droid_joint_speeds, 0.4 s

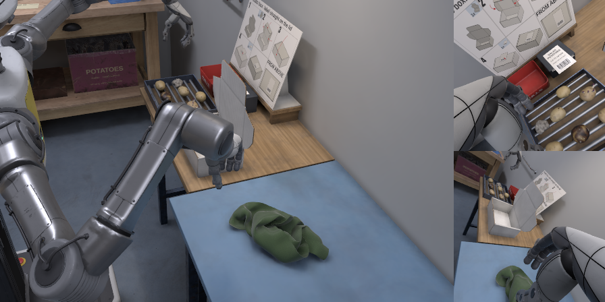R joints 21 83 17 113 110 -85 -17, 515 -442 271, 9 4 -100, 61 79 8, 43, tips 14 21 134, 25 81 136, 6 81 135, -11 81 131. L joints 80 76 -59 99 90 -89 40, 649 382 241, -34 1 -94, -94 1 34, 61, tips 12 -12 134, 25 -89 135, 6 -90 135, -11 -90 131. Torso joints 610. Base. Camera 211 -1155 924, 32 73 -60, 93 -37 4

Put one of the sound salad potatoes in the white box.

[-0.02, -0.10, 0.10, -0.05, 0.22, -0.09, -0.20, 0.58, 0.000, 0.000, 0.000, 0.000, 0.000, 0.000, 0.000, 0.000, 0.000, 0.000, 0.000, 0.000, -0.01, 0.00, 0.00, 0.01, 0.00, 0.01, 0.00, 0.41, 0.000, 0.000, 0.000, 0.000, 0.000, 0.000, 0.000, 0.000, 0.000, 0.000, 0.000, 0.000, 0.004, 0.000, 0.000, 0.000]
